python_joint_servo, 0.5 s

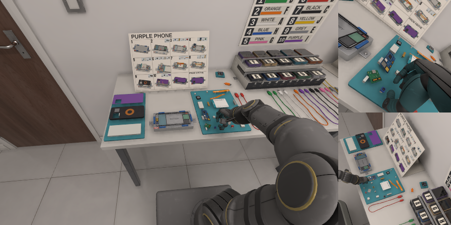R joints -21 -12 -48 132 27 30 -42, 396 -98 34, -4 18 -98, 100 -6 -5, 8, tips 14 24 90, 15 55 92, 5 36 62. Torso joints 386. Base. Head -5 48. Camera 18 152 556, 67 -6 -74, -9 -100 0
arm.servo_j([-0.368, -0.207, -0.842, 2.311, 0.463, 0.522, -0.734])
arm.gripper.move(0.008)
arm.move_thumb(0.014, 0.024, 0.090)
arm.move_index(0.015, 0.055, 0.092)
arm.move_middle(0.005, 0.036, 0.062)
torso.move(0.386)
base.move(0.000, 0.000, 0.000)
head.move(-0.086, 0.838)

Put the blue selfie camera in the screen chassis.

arm.servo_j([-0.394, -0.187, -0.846, 2.345, 0.505, 0.469, -0.750])
arm.move_middle(0.005, 0.036, 0.063)
head.move(-0.088, 0.837)
